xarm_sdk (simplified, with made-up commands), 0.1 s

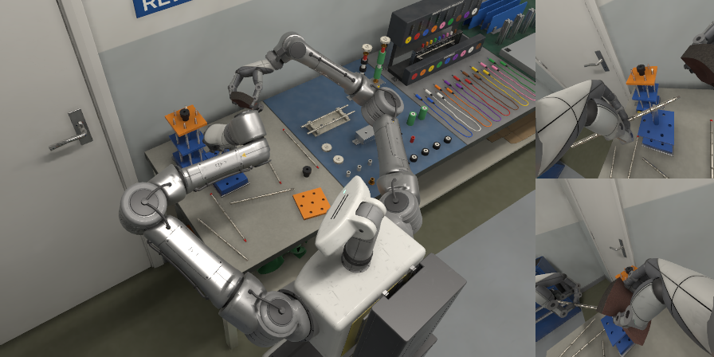R 685 -166 308, -38 65 -66, 87 50 -1, 36, tips 13 20 135, 25 73 136, 7 71 136, -11 74 132. L 600 -26 263, 14 -23 -96, -87 -50 0, 0, tips 18 -42 121, 20 -59 122, 7 -49 68, -11 -47 60. Base. Camera -240 538 1362, 47 -42 -78, -65 -76 1
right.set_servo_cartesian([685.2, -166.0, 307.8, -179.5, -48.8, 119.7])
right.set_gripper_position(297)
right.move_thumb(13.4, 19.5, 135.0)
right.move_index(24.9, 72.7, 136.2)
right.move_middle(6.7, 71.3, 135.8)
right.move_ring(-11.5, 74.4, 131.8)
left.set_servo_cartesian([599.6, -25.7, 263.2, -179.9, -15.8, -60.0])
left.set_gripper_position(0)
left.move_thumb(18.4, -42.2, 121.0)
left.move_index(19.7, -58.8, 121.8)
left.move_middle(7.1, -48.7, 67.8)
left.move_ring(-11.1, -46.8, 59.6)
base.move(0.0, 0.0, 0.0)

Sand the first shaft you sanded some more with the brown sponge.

right.set_servo_cartesian([683.1, -162.8, 305.4, -179.5, -48.8, 119.7])
right.set_gripper_position(176)
right.move_thumb(14.7, 28.2, 134.7)
right.move_index(24.6, 69.4, 135.2)
right.move_middle(6.6, 67.8, 134.6)
right.move_ring(-11.5, 72.1, 131.3)
left.set_servo_cartesian([599.6, -25.7, 263.4, -179.9, -15.8, -59.9])
left.move_thumb(20.4, -64.4, 109.0)
left.move_index(23.6, -37.9, 107.0)
left.move_middle(7.1, -48.7, 67.9)
left.move_ring(-11.1, -47.4, 59.5)
